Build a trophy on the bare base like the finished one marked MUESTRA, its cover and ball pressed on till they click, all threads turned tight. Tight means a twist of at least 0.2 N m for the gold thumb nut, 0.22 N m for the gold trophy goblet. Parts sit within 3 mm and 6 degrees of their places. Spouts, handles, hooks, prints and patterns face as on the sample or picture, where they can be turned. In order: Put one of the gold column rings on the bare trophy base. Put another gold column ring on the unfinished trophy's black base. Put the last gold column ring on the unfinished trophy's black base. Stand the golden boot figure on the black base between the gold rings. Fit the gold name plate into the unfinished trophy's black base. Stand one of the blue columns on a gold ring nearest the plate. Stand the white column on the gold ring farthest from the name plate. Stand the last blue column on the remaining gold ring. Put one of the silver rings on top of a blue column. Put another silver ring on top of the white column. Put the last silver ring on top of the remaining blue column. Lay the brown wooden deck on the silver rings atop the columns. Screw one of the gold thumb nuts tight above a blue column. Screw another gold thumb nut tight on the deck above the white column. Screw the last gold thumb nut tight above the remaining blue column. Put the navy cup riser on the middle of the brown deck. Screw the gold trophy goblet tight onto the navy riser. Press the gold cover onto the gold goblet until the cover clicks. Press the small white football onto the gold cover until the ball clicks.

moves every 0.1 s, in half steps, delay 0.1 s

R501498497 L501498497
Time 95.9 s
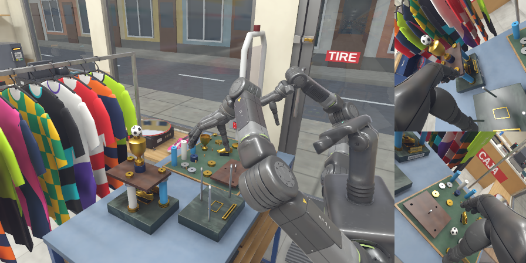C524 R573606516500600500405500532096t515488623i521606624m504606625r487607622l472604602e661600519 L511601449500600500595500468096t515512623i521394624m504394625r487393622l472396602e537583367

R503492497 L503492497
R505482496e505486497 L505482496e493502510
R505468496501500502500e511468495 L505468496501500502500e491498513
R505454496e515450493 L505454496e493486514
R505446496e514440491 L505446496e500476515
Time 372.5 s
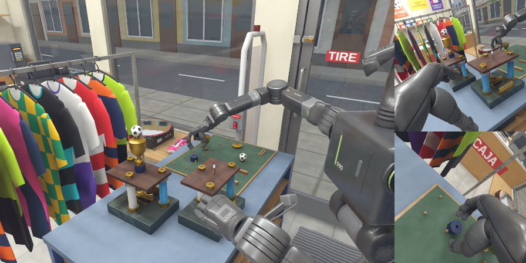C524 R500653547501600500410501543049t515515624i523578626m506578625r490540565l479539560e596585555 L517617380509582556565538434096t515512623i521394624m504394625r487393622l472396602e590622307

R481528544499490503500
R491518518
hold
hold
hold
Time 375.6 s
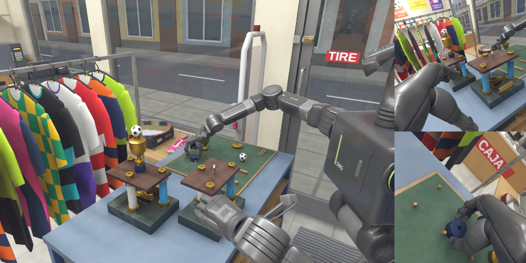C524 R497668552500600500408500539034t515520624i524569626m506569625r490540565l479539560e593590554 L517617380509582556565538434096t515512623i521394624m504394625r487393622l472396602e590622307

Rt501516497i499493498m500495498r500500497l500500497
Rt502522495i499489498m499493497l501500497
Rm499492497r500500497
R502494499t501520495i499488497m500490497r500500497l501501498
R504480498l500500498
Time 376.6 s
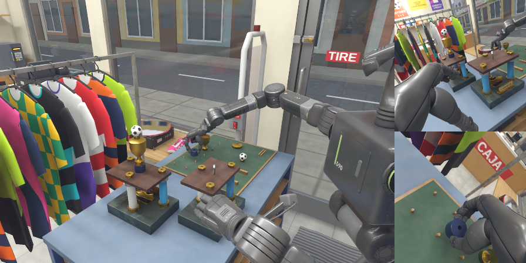C524 R498655551500600500408500538031t515522624i525567625m507568625r491540558l479540553e597586556 L517617380509582556565538434096t515512623i521394624m504394625r487393622l472396602e590622307

R517428413500484500500e507478501
R519442399500482500500r500501499l500501499e501480497
R519448394500480500500
R520452391499478498500
R521450393499478498500t502520495r500502499
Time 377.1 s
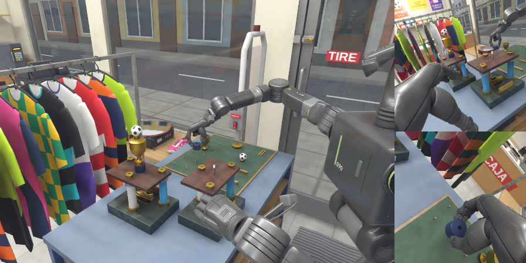C524 R502640529500600501403500525031t515522624i525567625m507568625r490542557l478542552e597581555 L517617380509582556565538434096t515512623i521394624m504394625r487393622l472396602e590622307

R520450391500478500500
R520452391500480500500e477474484
R519452394500480500500e473468479
R519452394499480498500e472466478
R521452393499478498500e467466471
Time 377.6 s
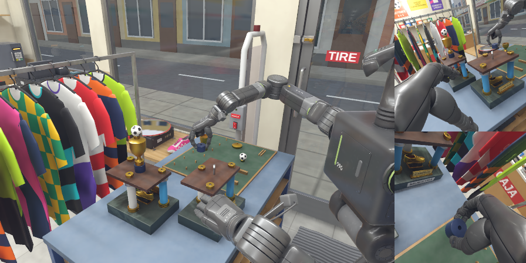C524 R506628503500600501400500507031t515522624i525567625m507568625r490543556l478542551e591575551 L517617380509582556565538434096t515512623i521394624m504394625r487393622l472396602e590622307

R520450391500478500500e465466468
R521450393498480501500e465462463
R521450393498480501500
R522450395500480500500
R521450393500480500500
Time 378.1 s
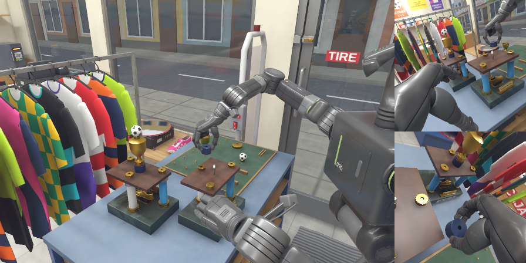C524 R511617477500600500401500490031t515522624i525567625m507568625r490543556l478542551e582566542 L517617380509582556565538434096t515512623i521394624m504394625r487393622l472396602e590622307

R520454396500480500500
R519460399498480501500e464466446
R518472410500482500500e470470450
R515494438497488499500e477484464
R508516470499494498500
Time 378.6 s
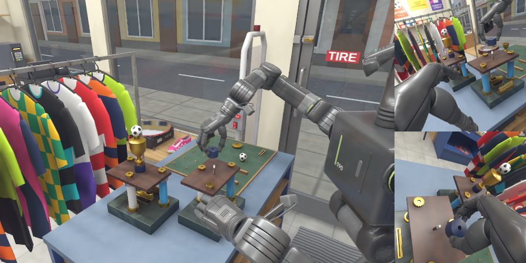C524 R515608453500600501403500474031t515522624i525567625m507568625r490543556l478542551e574559530 L517617380509582556565538434096t515512623i521394624m504394625r487393622l472396602e590622307

R504518494
hold
hold
hold
hold
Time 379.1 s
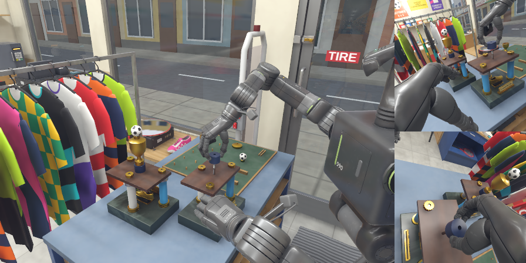C524 R515611451501600500404501473031t515522624i525567625m507568625r490543556l478542551e573560529 L517617380509582556565538434096t515512623i521394624m504394625r487393622l472396602e590622307

hold
hold
R502498504
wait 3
R503506501501500502500
R504516498502500504500
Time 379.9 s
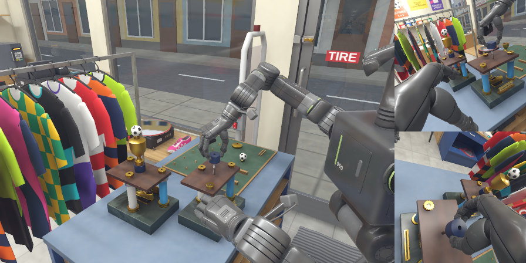C524 R515611451501600500404501473031t515522624i525567625m507568625r490543556l478542551e573560529 L517617380509582556565538434096t515512623i521394624m504394625r487393622l472396602e590622307

R504520498
R504516500
R503512501t503520495i497489497
R503510501
R503506501
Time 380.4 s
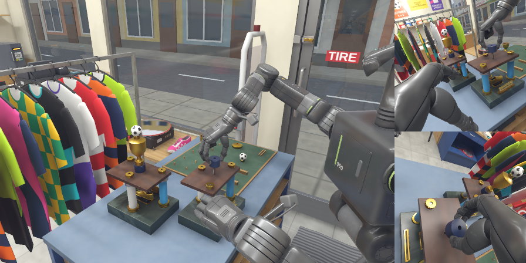C524 R515615451499600501404499473031t516522624i524567625m507568625r490543556l478542551e572561529 L517617380509582556565538434096t515512623i521394624m504394625r487393622l472396602e590622307

hold
hold
hold
R501506502
R501518502t500521495i499489497
R503530503
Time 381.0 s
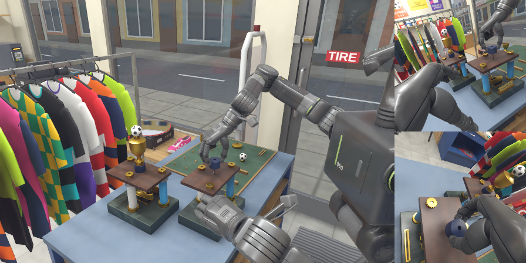C524 R515617451499600501404499473031t517522624i523568625m507568625r490543556l478542551e572562529 L517617380509582556565538434096t515512623i521394624m504394625r487393622l472396602e590622307

R503534501
R503532501
R501524502
Re499500498
hold
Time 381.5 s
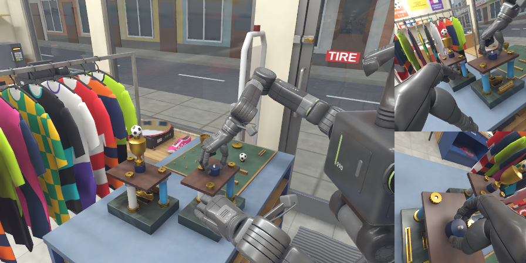C524 R515624451499600501404499473031t516522624i524567625m507568625r490543556l478542551e571565530 L517617380509582556565538434096t515512623i521394624m504394625r487393622l472396602e590622307

hold
R503500501
hold
Rt500511498i499494499m500495499
Rt501500500i500499500m500499500
Rt500499500i500501500m500501500
Rt500499500i500502500m500502500
Rt500499500i500502500m500502500
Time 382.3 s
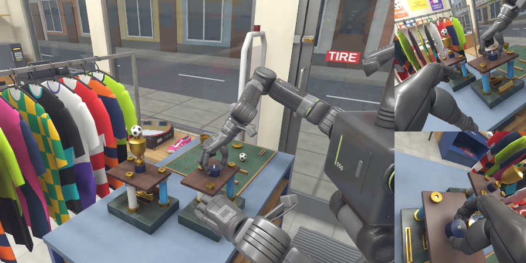C524 R515624451499600501404499473034t516520625i524569626m507569626r490543556l478542551e571565529 L517617380509582556565538434096t515512623i521394624m504394625r487393622l472396602e590622307

Rt500498500i500503500m500503500
R503488501t500493500i500509500m500509500r500498504l500499501
R503472501t499488500i500514500m500514500r500499503l501497503
R502454514t499486500i500516500m500516500r500498507l501498505
R502444537t500491500r500499505l500499503
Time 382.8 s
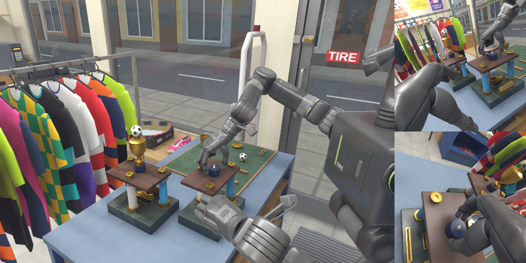C524 R515622451499600501404500472056t515510625i524582626m507582626r490542559l479539554e572563530 L517617380509582556565538434096t515512623i521394624m504394625r487393622l472396602e590622307

R501458568t500496500r500500504l500500502
R500488595r500500502l500500502e553516562
R499516613r500500502
R500526619500502500500l500500502
R500526619r500499501
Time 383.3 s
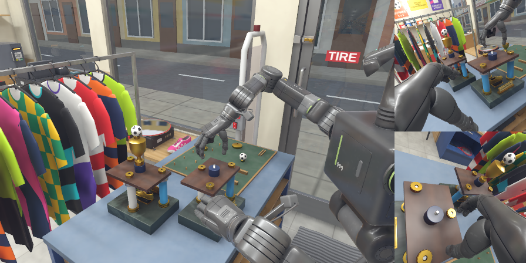C524 R515617470499600501404499473071t515504625i524589626m507590626r490541565l478539558e584568544 L517617380509582556565538434096t515512623i521394624m504394625r487393622l472396602e590622307

R499526617l501500502
R498524615e565542549
R500524615500502500500e566534542
R500524615
R500524615
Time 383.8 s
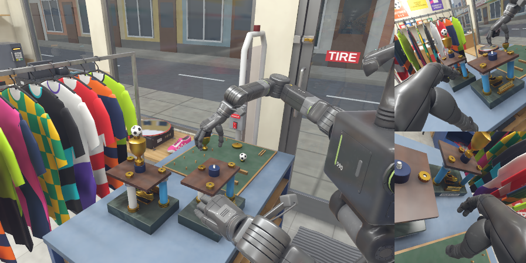C524 R514624498499600501403499474071t515504625i524589626m507590626r490540566l479539560e600578556 L517617380509582556565538434096t515512623i521394624m504394625r487393622l472396602e590622307

R499524613
R497524614500502500500
R498524615
R498524615
R499524613
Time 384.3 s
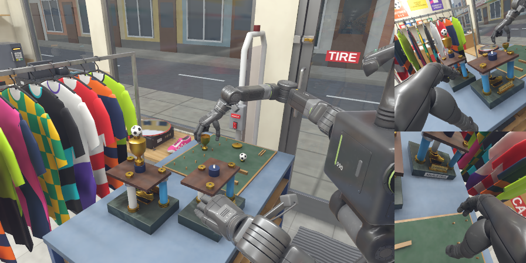C524 R513631527499600500403499475071t515504625i524589626m507590626r490540566l479539560e611586561 L517617380509582556565538434096t515512623i521394624m504394625r487393622l472396602e590622307

R500524615500502500500
R499522613
R498524615e504500498
R497524614
R497524614502502499500
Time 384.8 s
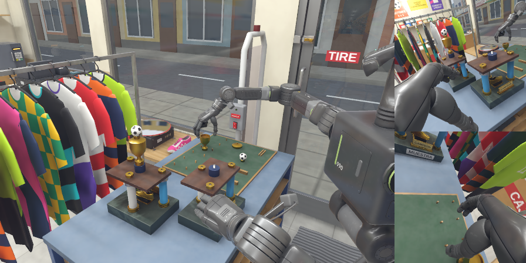C524 R513637555500600500403500476071t515504625i524589626m507590626r490540566l479539560e613588561 L517617380509582556565538434096t515512623i521394624m504394625r487393622l472396602e590622307

R499526608
R500522604
R499520584
R499520555
R500516529
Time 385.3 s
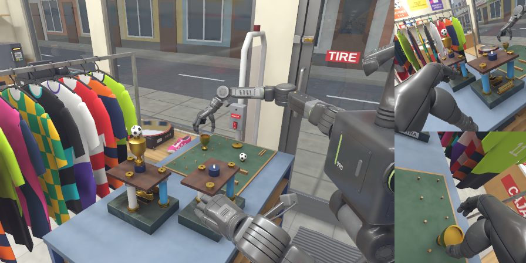C524 R512643579500600500403500477071t515504625i524589626m507590626r490540566l479539560e606589560 L517617380509582556565538434096t515512623i521394624m504394625r487393622l472396602e590622307

R502508510501502502500
hold
hold
hold
hold
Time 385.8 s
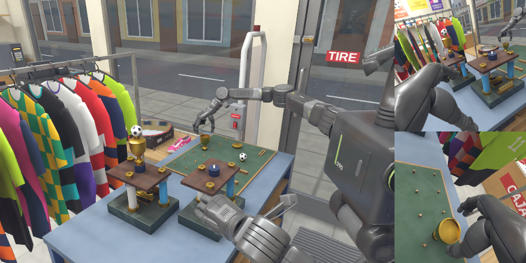C524 R512645582500600500403500478071t515504625i524589626m507590626r490540566l479539560e606590559 L517617380509582556565538434096t515512623i521394624m504394625r487393622l472396602e590622307

hold
R500496496
hold
hold
R503496497
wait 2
R503514497
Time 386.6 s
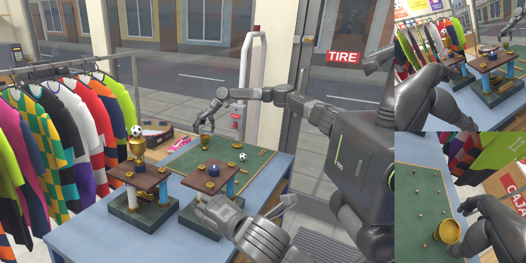C524 R512645581500600500403500478071t515504625i524589626m507590626r490540566l479539560e606590560 L517617380509582556565538434096t515512623i521394624m504394625r487393622l472396602e590622307

R503532497
R504542498
R504538498
R502524499
R501508497
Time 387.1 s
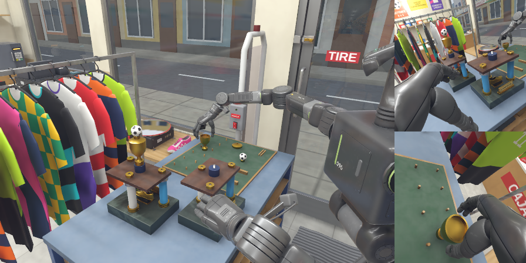C524 R513654581500600500403500477071t515504625i524589626m507590626r490540566l479539560e605592559 L517617380509582556565538434096t515512623i521394624m504394625r487393622l472396602e590622307

hold
hold
hold
Rt500501500i500499500m500497500
Rt500504500i500497500m500495500
hold
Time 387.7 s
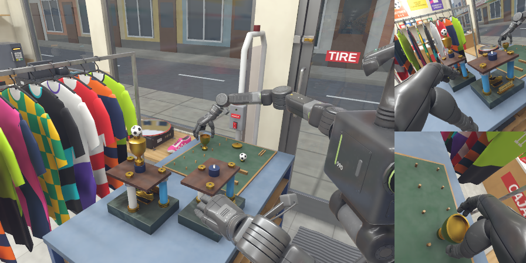C524 R512654581500600500403500478067t515505625i524588626m507587626r490540566l479539560e605592559 L517617380509582556565538434096t515512623i521394624m504394625r487393622l472396602e590622307

Rt500504500i500496500m500495500
Rt500503500i500496500m500495500
Rt500503500i500496500m500494500
Rt500503500i500496500m500494500
Rt500504500i500495500m500494500
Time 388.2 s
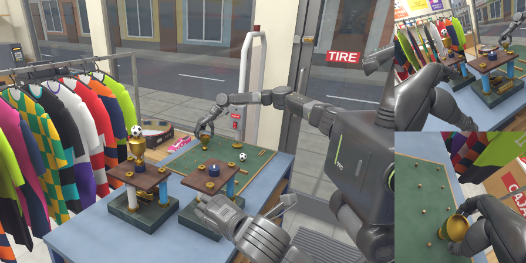C524 R512654581500600500403500478056t515510625i524582626m507579626r490540566l479539560e605592559 L517617380509582556565538434096t515512623i521394624m504394625r487393622l472396602e590622307

Rt500499500i500495500m500499500
Ri500494500m500500499
Rt500503500i500499500m500497499
R503494497500498500500t501513499i499497499m500493498r500501498l500500498
R504480494t501520498i499493499m499490498r500500497l500500497
R502464486500498500500t501522497i499491498m499489497r500500497
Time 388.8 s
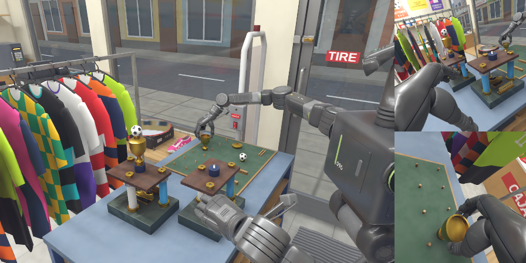C524 R513653581500600500403500477052t516511625i524578625m506577625r490540564l479539558e605592559 L517617380509582556565538434096t515512623i521394624m504394625r487393622l472396602e590622307

R501450455500494500500t501522497i499489498m500488497r500500497l501500497e518480505 Le500502500
R503444421500488500500m500488497r500500497
R505444396500484500500r500500497l501501498
R504446390500482500500t500522497r500500497l500500498
R505446387500480500500
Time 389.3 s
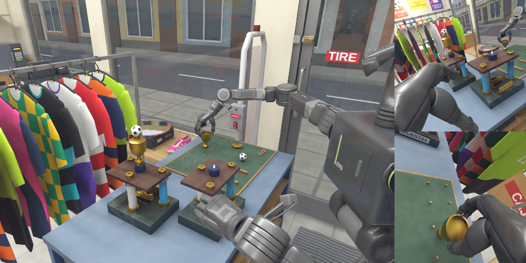C524 R513641563500600500405500467051t516511625i524577625m506576625r491540559l479540554e611589561 L517617380509582556565538434096t515512623i521394624m504394625r487393622l472396602e590622307

R503446388500482500500i499490499r499501498l500500498
R505446387499482498500
R504446384499482498500
R504446386500480500500r500501499l500501499e486476493
R503448388500480500500
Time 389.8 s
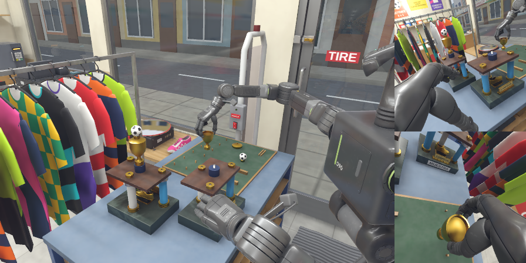C524 R513629536500600501412500453051t515511625i524577625m506576625r490541557l479540552e610586560 L517617380509582556565538434096t515512623i521394624m504394625r487393622l472396602e590622307

R505446387498482501500
R504448386497482499500r500501499l500501499
R503448388500482500500
R503448388500482500500
R505448387500482500500e455462474
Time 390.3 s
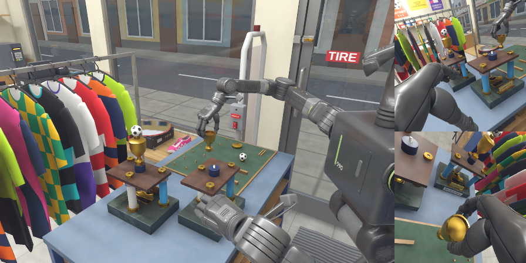C524 R514617509500600501420500440051t515511625i524577625m506576625r490542556l478541551e602579557 L517617380509582556565538434096t515512623i521394624m504394625r487393622l472396602e590622307

R505446387498482501500e453460471
R505446387500480500500e451456465
R505448387500480500500e449460462
R505446387500482500500e449456455
R504448390498482501500e449458451
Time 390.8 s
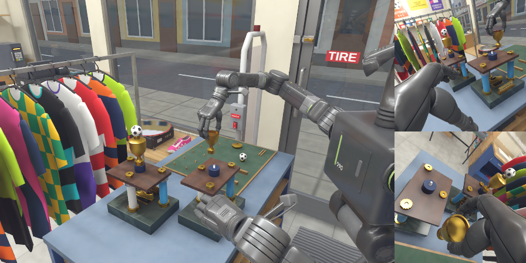C524 R515605482500600501431500428051t515511625i524577625m506576625r490542556l478541551e590569548 L517617380509582556565538434096t515512623i521394624m504394625r487393622l472396602e590622307

R506446389498482501500e448456445
R505448387498482501500e448460440
R504454395500482500500e450466439
R504468403500484500500e455472441
R505492434500488500500e469486461
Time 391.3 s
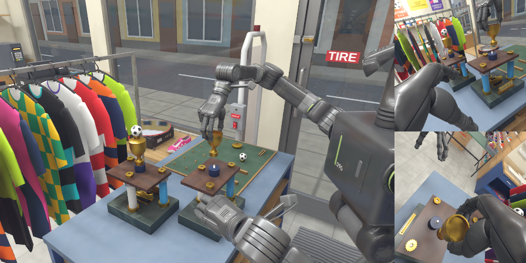C524 R515594456500600501442501418051t515511625i524577625m506576625r490542556l478541551e578560534 L517617380509582556565538434096t515512623i521394624m504394625r487393622l472396602e590622307

R503512463e483500482
R502516490e494506496
R503508501e498504501
R503500503498500501500e501500502
R503496503
